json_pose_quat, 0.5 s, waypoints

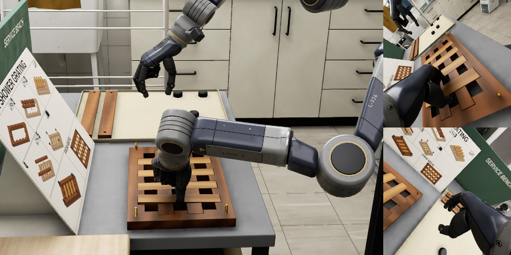R 498 -269 1014, 0 0 -100, 100 0 0, 44, tips 15 17 124, 24 76 126, 7 76 126, -10 40 66, -21 39 60. L 512 93 903, 0 0 -100, 13 99 0, 16, tips 15 -25 124, 15 -68 125, 7 -45 62, -10 -43 56, -22 -42 51. Base. Camera 733 1140 1545, -21 -89 -41, -98 22 2
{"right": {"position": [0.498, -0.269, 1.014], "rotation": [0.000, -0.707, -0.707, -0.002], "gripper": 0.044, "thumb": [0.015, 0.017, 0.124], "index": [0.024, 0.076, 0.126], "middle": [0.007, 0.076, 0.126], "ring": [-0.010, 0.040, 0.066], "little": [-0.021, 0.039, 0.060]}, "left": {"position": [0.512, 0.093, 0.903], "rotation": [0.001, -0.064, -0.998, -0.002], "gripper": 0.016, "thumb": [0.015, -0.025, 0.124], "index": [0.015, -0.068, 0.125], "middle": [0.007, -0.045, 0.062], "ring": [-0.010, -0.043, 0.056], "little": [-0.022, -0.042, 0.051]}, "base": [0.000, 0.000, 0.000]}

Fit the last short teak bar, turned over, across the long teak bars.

{"right": {"position": [0.526, -0.311, 1.000], "rotation": [0.002, -0.707, -0.707, -0.002], "index": [0.023, 0.076, 0.126], "ring": [-0.010, 0.040, 0.065], "little": [-0.021, 0.039, 0.058]}, "left": {"position": [0.512, 0.093, 0.900], "rotation": [0.000, -0.067, -0.998, -0.001], "gripper": 0.002, "thumb": [0.015, -0.026, 0.124], "index": [0.015, -0.067, 0.125], "ring": [-0.010, -0.044, 0.056], "little": [-0.021, -0.041, 0.051]}}
